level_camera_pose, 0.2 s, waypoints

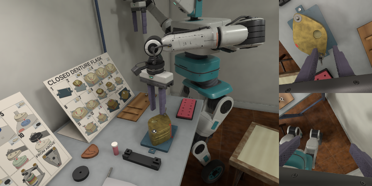R -11 161 1181, 0 100 0, -41 0 91, 128. L 38 394 600, 1 100 0, -70 0 71, 38. Base. Camera 497, -4 46 89, 100 9 0
R497540545500600500459500591128 L510599400501600500430500571038 B500500500

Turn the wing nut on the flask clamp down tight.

L507599401500600500424500565038
